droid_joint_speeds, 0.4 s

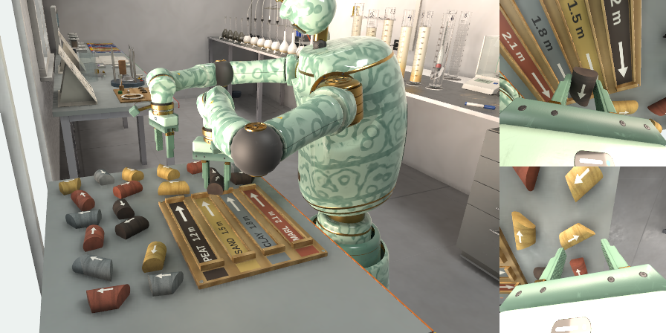R joints 100 11 -86 73 -132 111 -11, 587 -30 83, 1 0 -100, 61 -80 0, 66. L joints 95 57 -83 134 122 -113 16, 401 215 85, 0 0 -100, 99 -13 0, 41. Torso joints 196. Base. Camera 319 1149 526, 0 -92 -39, -100 -1 2

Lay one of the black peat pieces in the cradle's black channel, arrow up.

[-0.04, 0.17, 0.01, 0.39, -0.03, 0.02, 0.21, 0.40, -0.15, 0.90, 0.15, -0.15, -0.06, 0.20, -0.44, 0.70, 0.000, 0.000, 0.000, 0.000]
